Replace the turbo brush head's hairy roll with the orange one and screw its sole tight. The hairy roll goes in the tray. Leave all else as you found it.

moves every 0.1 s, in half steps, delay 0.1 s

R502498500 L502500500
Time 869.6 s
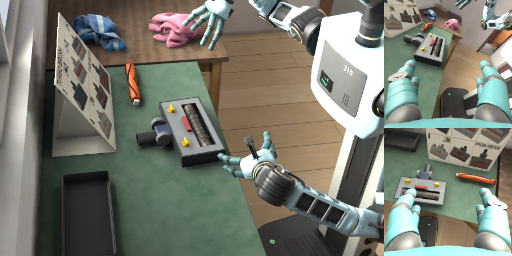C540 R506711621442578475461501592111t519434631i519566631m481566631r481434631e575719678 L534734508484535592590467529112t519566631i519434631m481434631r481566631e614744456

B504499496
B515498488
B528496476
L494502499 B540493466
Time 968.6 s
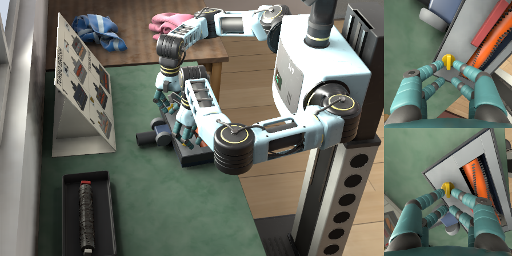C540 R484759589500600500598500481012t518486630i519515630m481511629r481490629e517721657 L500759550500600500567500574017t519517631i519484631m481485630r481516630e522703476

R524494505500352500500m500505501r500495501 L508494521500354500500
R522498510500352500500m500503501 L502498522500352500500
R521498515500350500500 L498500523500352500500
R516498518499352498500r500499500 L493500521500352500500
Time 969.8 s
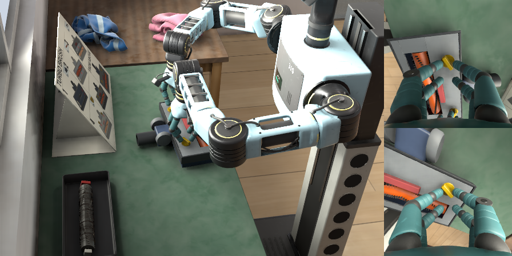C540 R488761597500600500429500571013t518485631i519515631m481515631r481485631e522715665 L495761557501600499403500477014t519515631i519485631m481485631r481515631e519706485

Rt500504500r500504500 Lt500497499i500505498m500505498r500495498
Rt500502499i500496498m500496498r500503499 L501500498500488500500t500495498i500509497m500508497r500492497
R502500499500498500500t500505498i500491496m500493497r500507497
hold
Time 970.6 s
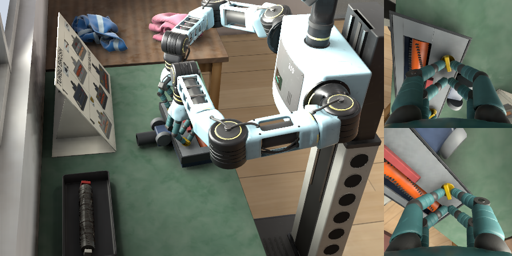C540 R487762598500600500412500548009t519487631i519513631m481506629r481492629e523715665 L494762557500600500414500450007t519511630i519488631m481493629r481507629e519707485

R515500485502606499500t500508497i500487494m500493497r500506497 L517500501500606500500
R513500482502626499500t500509497i500485494m500493497r500507497 L520500498500626500500
R510500478502636499500i500484493m500492496r500508496 L524500495502636499500
R506500477501640502500t500510496i500483492m500491495r500509496 L523500491502640499500
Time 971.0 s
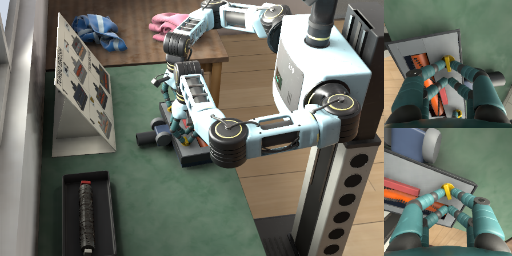C540 R490762596501600500457500590009t518487630i519513631m481505629r481493628e522717664 L497762558500600500401500511007t519511630i519488631m481493629r481507629e520706484

R502500477501640502500t500511496i500481491m500490495r500510495 L521500486500640500500
R497500476500640500500t500510496m500489495r500511495e486510481 L518500482501640502500
R493500477500640500500t500506497i500489495m500494497r500506497 L515500481500640500500
R490500480500640500500 L510500478500640500500t500495499i500508497m500504499r500496499
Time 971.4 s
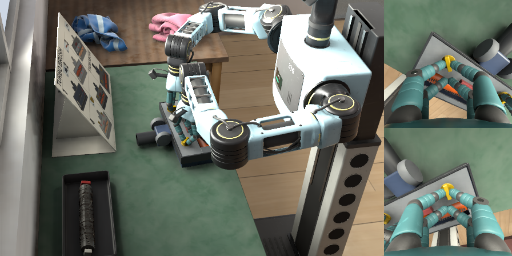C540 R490762593500600500527500596003t518489630i519509630m481505628r481493628e520719662 L500762556500600500432500574007t519511630i519488631m481493629r481507629e520705482

R487500483500640500500t501508497i500487494m500492496r500508496 L506500477500640500500t500494498i500508497m500505498r500495498
R484500486500640500500t501509496i500486493m500490495r500510495 L502500477502640499500t500493497i500509496m500506497r500494497
R481500491502640499500t500510496i500484493m500488494r500512495 L498500478502640499500t500492497i500511495m500508496r500492496
R480500495502640499500t500511496i500483492m500487494r500513494 L494500479500640500500t500491497i500513495m500509496r500491496
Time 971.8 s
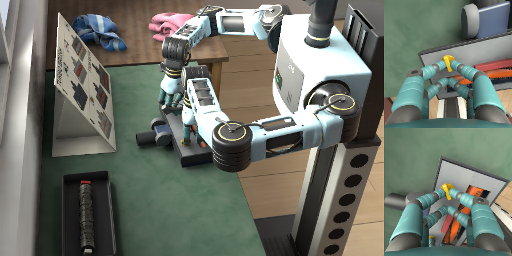C540 R488762590500600499589500546004t518489630i519509630m481505628r481493628e518721659 L501762552500600500508500600005t519511630i519490630m481494629r481506629e521704479

R479500500502640501500t500512495i500482491m500486493r500514493 L490500480500640500500i500514494m500510495r500490495
R480500504501632502500t500513495i500480490m500485492r500515492 L487500483500632500500t500490496i500515494m500511495r500489495
R485500506501614502500t500513494i500479489m500483491r500516491e496490501 L488500487500614500500t500489495i500516492m500512494r500488494
R491500505501582502500t500507497i500489495m500491496r500509496e497486505 L491500492500582500500t500495497i500508496m500506497r500494497
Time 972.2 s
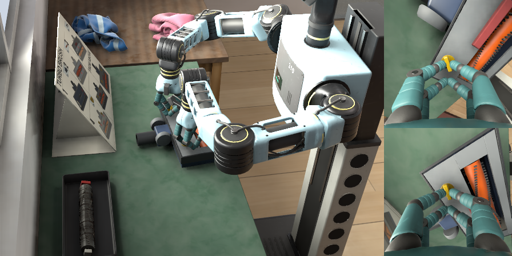C540 R483762590500600500591500459003t518490630i519509630m481505629r481494628e517723656 L499762549500600500583500556004t519510630i519490630m481494629r481506629e522703476

R495500504t500499500i500500499m500501500r500499500 Lt500501500i500499500m500499500r500501500
R502494499500502500500t500497500i500502500m500502500r500498500 L501494498500502500500t500503500i500498500m500498500r500502500
R507482496500462500500t500496500i500504500m500504500r500496500 L507484502500462500500t500504500i500496500m500496500r500504500
R513476494500424500500t500496500i500504500m500504500r500496500 L512478505500424500500t500506500i500494500m500493500r500507500
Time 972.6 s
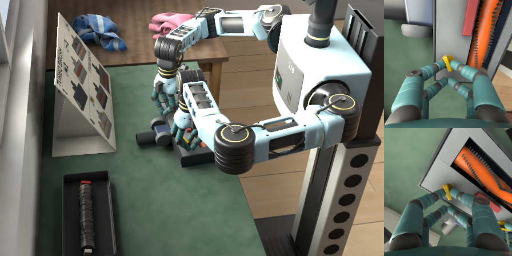C540 R482762590500600500578500437006t518488630i519511630m481506629r481492629e517721657 L498762548500600500594500534007t519511630i519488630m481493629r481507629e522702476

R519476493500390500500t500498500 L517476510500390500500m500492501r500508501
R524484495500366500500t500498500i500504500m500507501r500495501 L518484513500366500500t500503501i500496501m500493502r500507502
R526490497500356500500t500498501i500503501m500507502r500495502 L516490518500356500500m500495502r500505502
R524496504500352500500t500497501m500507502r500495502 L510496522500352500500
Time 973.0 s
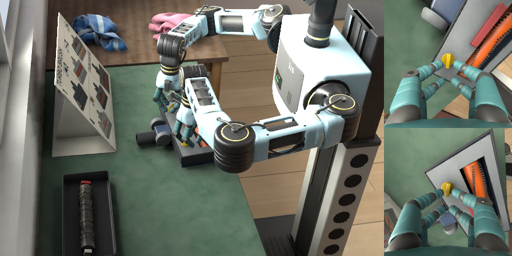C540 R485758589500600500599500487014t518485630i519515630m481510629r481488629e517719657 L500759550500600500562500578018t519517630i519483631m481486630r481514630e521702476

R523498508499352498500i500502501r500496501 L505498524500352500500t499501500m500498501
R520498513499350498500 L500500523500352500500r500501500
R519498515499350498500m500502500 L496500522500352500500m500499500r500501500
R514500519500352500500 L491502519500350500500
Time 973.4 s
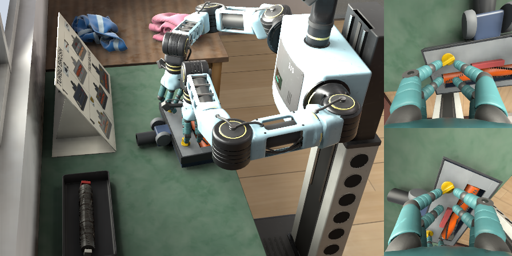C540 R489758591500600500566500575019t518482631i519518631m481517631r481483631e518717660 L501758554500600500470500596020t518518631i519482631m481483631r481517631e520703481

R510504520498352501500 L488504516500350500500
R504512522498352501500 L482510511500350500500
R498518523500350500500 L481518507500352500500
R495520520500362500500t500505500i500495500m500495500r500504500 L480520504500362500500t500496500i500505500m500505500r500495500
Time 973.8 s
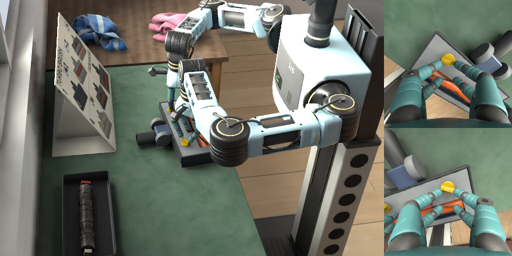C540 R490759595500600500485500599019t518482631i519518631m481518631r481483631e521715664 L498759557500600500408500538020t518518631i519482631m481482631r481518631e519704484

R494516516500380500500 L484516501500380500500
R495508510500412500500i500494500 L489510497500412500500t500496500i500505500
R497502505500450500500t501505500i500495500m500495500r500504501 L495504497500450500500t500496500i500505500m500505500r500495500
Ri500496500m500496500r500504501 Lt500496500i500504500r500496500
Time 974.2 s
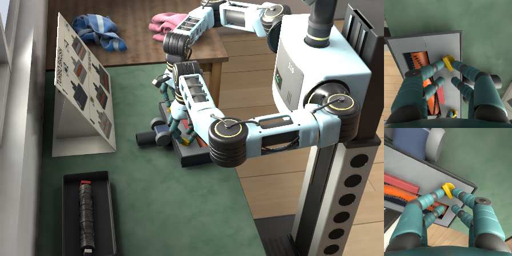C540 R489762597500600500430500572010t518487631i519513631m481514631r481486631e522714665 L495762558500600500402500478012t518515631i519486631m481486631r481514631e519706485

Rt501500500i500498499m500499500r500502500 Lt500499500i500501500m500501500r500499500
Rt500505498i500490496m500493497r500507497 Lt500490495i500517492m500515493r500485493
Rt500505497 Lt501481490i500530482m500527483r500473483
R501500498500504500500 L502500499501504502500t501477487i500535477m500530479r500470479
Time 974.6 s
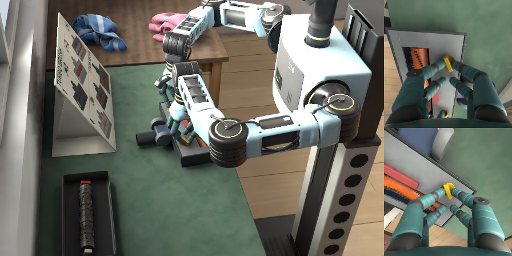C540 R488762598500600500424500565009t519487631i519513632m481510631r481490631e523714665 L495762557500600500405500469010t518514631i519488632m481491630r481509630e519706485

R505500495500528500500t500506497i500489495m500496498r500503498 L506500500501528502500m500526482r500474482
R508500491500556500500t500506498i500488495m500496498r500504498 L510500499501558502500i500534476m500526481r500474481
R510500485500592500500i500487494m500495497r500505497 L516500498501592502500t499478488i500535476m500527481r500473481
R511500480502616499500t500507497i500485494m500493497r500506497 L520500496501618502500t499478487m500529479r500471479
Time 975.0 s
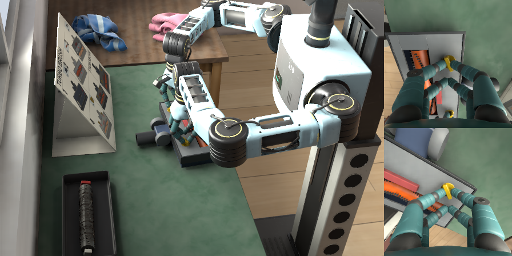C540 R489762597500600500434500575007t519489630i519512631m481506629r481493629e522715665 L496762558500600500402500482002t519510629i519492630m481495628r481505628e519706485

R508500477502632499500t500508497i500484493m500492497r500508497 L521500494500632500500t499477487i500534476m500530478r500470478
R504500476500638500500t500509496i500482492m500491496r500508496e487510483 L522500490500638500500
R500500477500640500500t500510496i500481491m500490495r500510495e487508483 L519500486500640500500
R495500476500640500500 L516500483500640500500
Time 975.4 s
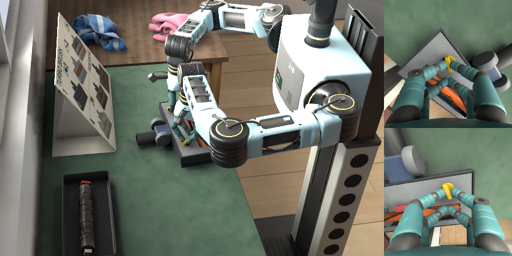C540 R490762594500600500510500600006t518490630i519512631m481505628r481494629e520717662 L499762556500600500420500560002t518510629i519492630m481495628r481505628e520705483

R490500480500640500500t500511495i500479490m500488494r500512494 L513500480500640500500
R486500481501640502500t500512495i500478489m500487493r500513493 L510500478500640500500t500478487i500533477m500529479r500471479
R484500486501640502500t500513494i500477488m500486492r500514492 L506500477500640500500
R482500488501640502500i500475487m500485492r500515492 L502498477500640500500
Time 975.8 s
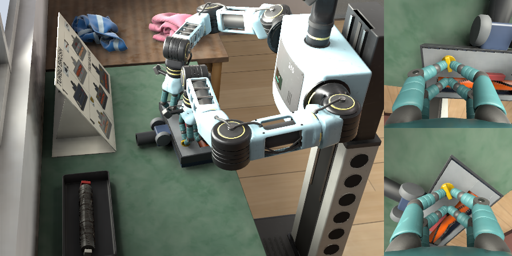C540 R488762591501600500573500569006t518490630i519512631m481505628r481494628e519719660 L501762554500600500479500598002t518510629i519492630m481495628r481505628e520704480

R482500495500640500500t501514493i500474486m500484491r500516491 L496498478502640499500
R481500499500640500500t501515493i500473485m500483490r500517490 L492498479502640499500
R480500504501640502500 L489500482500640500500
R481498507501638502500t501516492i500471484m500481489r500519489 L485500485500638500500
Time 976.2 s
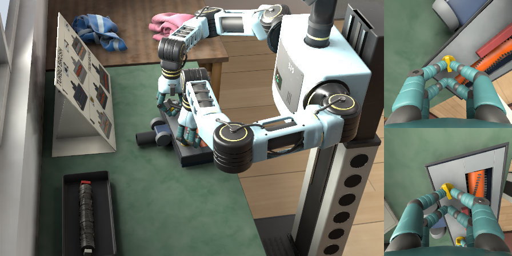C540 R485762589501600500600499494006t518490630i519512631m481505628r481494628e517721657 L500762550500600501557500582002t518510629i519492630m481495628r481505628e521703477

R486498510501622502500t500517492i500470483m500480488r500520488 L487498489500622500500
R490498509501600502500t500513494i500476488m500484491r500516491 L487498491500600500500t500483491i500526484m500523485r500477485
R495498505501562502500t500504498i500491496m500495497r500506497 L492498494500564500500t500494498i500509496m500508496r500492496
R499498502501526502500t500499500i500501500m500501500r500499500 L499496496500526500500t500501500i500499500m500499500r500501500
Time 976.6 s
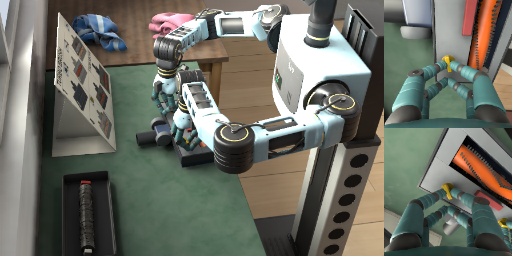C540 R482762591500600499570499429006t518490630i519512632m481505628r481494628e518723657 L497763549500600500597500523002t518510629i519492630m481495628r481505628e522702476

R505488496501482502500t500496500i500503500m500503500r500497500 L506488498500482500500t500503500i500497500m500497500r500503500
R508478491501444502500t500495500i500505500m500505500r500495500 L512480499500442500500t500504500i500496500m500496500r500504500
R516474489500404500500 L516476504500404500500
R519480488500376500500i500504500m500506501r500495501 L519480509500376500500i500496500m500495500r500505500
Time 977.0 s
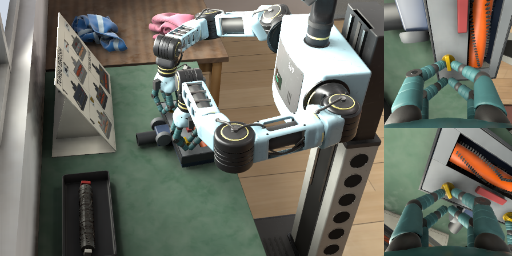C540 R482760590500600499574500433013t518486630i519516632m481508628r481490628e517722657 L498761548500600500596499529009t518514630i519488630m481492628r481509629e522701476

R523488491500360500500t500498501m500507502r500494502 L518488513500360500500t500502501i500496501m500494502r500506502
R524494495500354500500t500498501m500506502 L517494516498354501500t500502501i500496501m500493502r500506502
R525496501500352500500m500505502r500495502 L514498519498352501500t500502501r500505502
R526498505500350500500t501498500i500500499 L509498523500352500500t500502500i500498500m500496501r500504501
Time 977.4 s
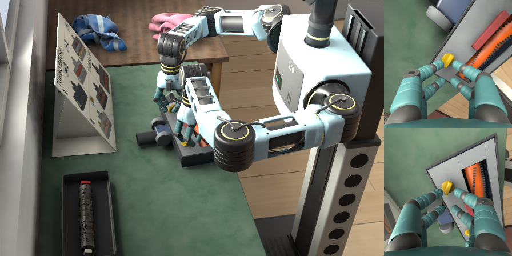C540 R485758589500600499600500497018t518484631i519518632m481514630r481485630e517720657 L500759550500600500555500584015t518516630i519484631m481486630r481514630e521701477

R524498510500350500500m500502501 L503498524500350500500t500502501
R519500515500352500500 L498500523500350500500i500499500
R516504518500352500500m500501500 L493502521500350500500
R512508521500352500500 L490508517500352500500
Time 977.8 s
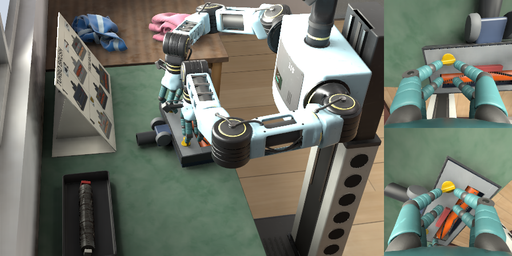C540 R489758591500600500567500575020t519482631i519518631m481517631r481483631e518718660 L501759554500600500471500596019t518518631i519483631m481483631r481517631e520702480

R506514521500350500500 L485514515500352500500e495506520
R502518522500354500500t500504500i500496500m500495500r500505500 L484520511500354500500t500494499i500504500m500504500r500496500
R499518519500370500500 L483518505501370502500
R498512515500394500500 L486514502501394502500i500505500
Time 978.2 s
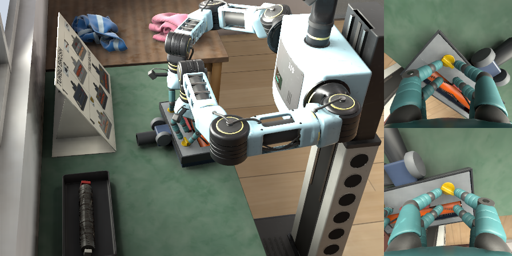C540 R490760595500600500486500599019t519482631i519518631m481517631r481483631e521716663 L498761557500600500408500540018t518517631i519483631m481483631r481517631e519703484

R498506509500432500500t500498500i500496500m500495500r500505500 L491506498501432502500t500495500i500505500m500504500r500496500
Ri500496500m500496500 Li500505500m500504500r500496500
Ri500496500 L499500498t500501500i500501500m500502500r500498500
Rt500502500i500497499m500497499r500503499 Lt500496497i500509496m500506497r500493497
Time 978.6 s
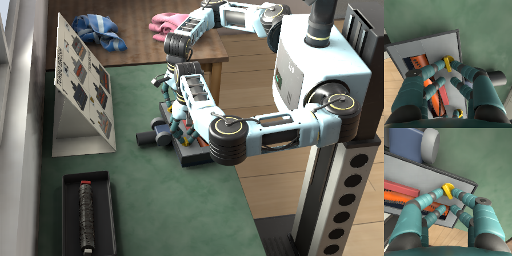C540 R489762597500600500441500581014t519483631i519513631m481511631r481489631e522715665 L496762558500600500400500492009t518512631i519487632m481489631r481512631e519704485

Rt500512496i500485493m500484492r500516492
R501500498t500521491i500471483m500472482r500528482 Lt500496499
Rt500525485i500463473m500466473r500534473 Li500508497m500502499r500498499
Rt500519490i500468478m500471479r500529479
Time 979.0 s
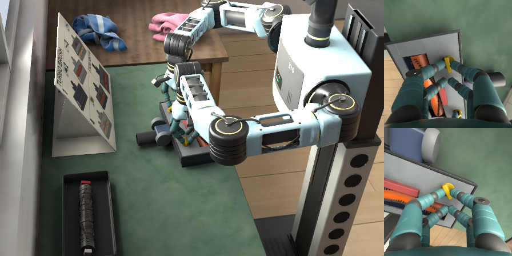C540 R489762597500600500441500581004t519489629i519510630m481505629r481495629e522715665 L496762558500600500400500491007t518511630i519488631m481492628r481507629e519704485

R503498497500504500500t500522488i500465474m500467475r500533475 L502500499500506500500t500497499
R504498493500526500500 L506500498500528500500
R505498490500556500500 L512500497500558500500
R506498484500592500500 L517500495500592500500
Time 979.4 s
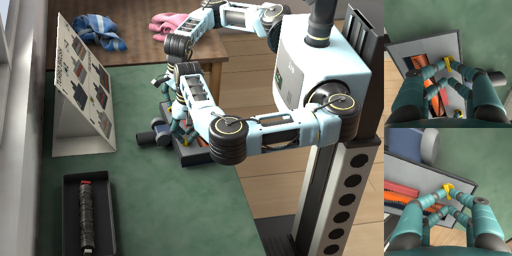C540 R489762597500600500448500585002t519490628i519509629m481505628r481495628e522716665 L496762558500600500400500500007t518511630i519488631m481493628r481507628e519704485

R507498479500618500500 L521500492500618500500t500495498i500508497m500503499r500497499
R504498476500632500500 L521500488500632500500t500494498i500509497m500504499r500496499
R499498475500638500500e484508482 L518500484500638500500t500493497i500510496m500506498r500495498
R493498477500640500500 L515500481502640499500t500493497i500511495m500507497r500494497
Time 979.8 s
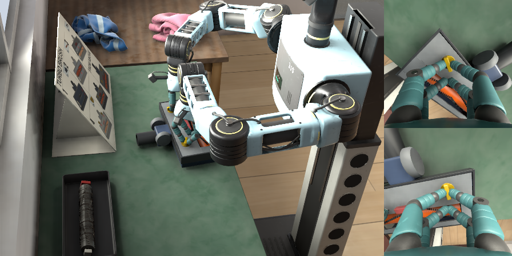C540 R490762594501600500512500599002t519490628i519508629m481505629r481495628e520718662 L499762556500600500421500562005t519510630i519490630m481493628r481506629e520703483

R490498480501640502500 L513500480502640499500t500491497i500512495m500508497r500492497
R487498483501640502500 L508500477502640499500t500491496i500513494m500509496r500491496
R484498486501640502500 L505500476500640500500t500490496i500514494m500510496r500490496
R481498491500640500500 L500500477500640500500i500516493m500511495r500489495
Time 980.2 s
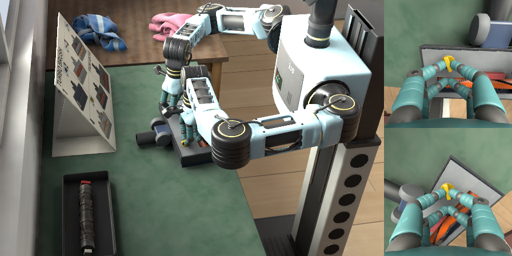C540 R488763590500600500574500567002t519490628i519508629m481505629r481495628e519719660 L501763554500600500482500598004t519510630i519490630m481494628r481506629e520703480

R482498495502640499500 L496500478500640500500t500489495i500517492m500512494r500488494
R481498499502640499500 L492500479500640500500t500488494i500518491m500513493r500487493
R480498504502640501500 L488500481500640500500t500487494i500519491m500514492r500486492
R481498507501640502500 L485500485500640500500t500486494i500520490m500515492r500485492
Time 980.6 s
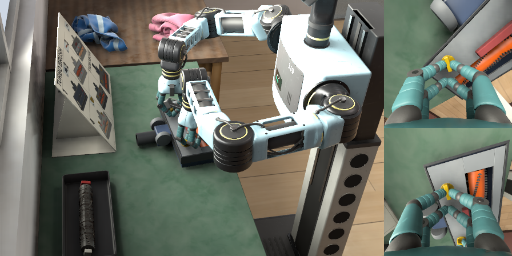C540 R485763589501600500600499491002t519490628i519508629m481505629r481495628e517722657 L500763550500600500559500580003t519510630i519490630m481494629r481506629e521702477

R484498511501638502500 L484500488500636500500t499486493i500521489m500516491r500484491
R487498514501622502500 L483500492500622500500t499485493i500522488m500517490r500483490
R493498512502600499500t500516492i500472482m500474482r500526482 L486500496500600500500t499488495i500518492m500514493r500486493
R496498509502562499500t500506497i500490495m500490495r500510495 L493500496500564500500t500496499i500506498m500505498r500495498
